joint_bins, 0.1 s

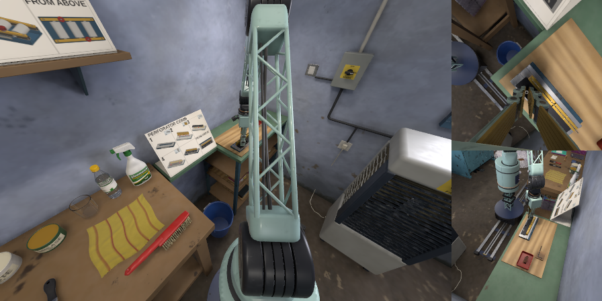R joints 50 44 102 0 34 88, 530 -599 916, 0 0 -100, 67 -74 -1, 8. Torso joints 162. Base. Camera 36 147 1600, 50 -57 -65, -75 -66 0

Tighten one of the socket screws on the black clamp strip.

128 128 128 128 127 146 0 128 128 128 128
